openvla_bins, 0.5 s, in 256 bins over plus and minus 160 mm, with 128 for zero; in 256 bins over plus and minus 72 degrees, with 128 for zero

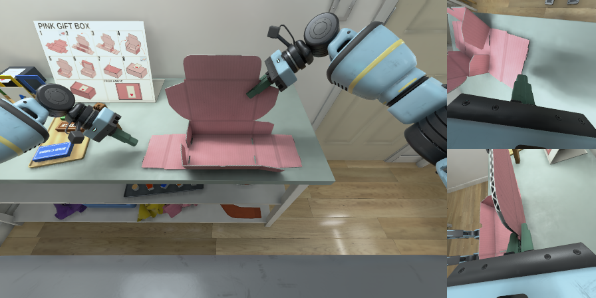R 83 -169 507, -71 45 53, -1 -77 64, 2. L -302 -24 563, 62 47 63, -79 37 49, 0. Base. Head 0 53. Camera 1285, 0 -60 -80

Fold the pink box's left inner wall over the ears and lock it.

140 124 123 128 121 133 0 139 138 140 128 130 127 0 128 128 128 128 128
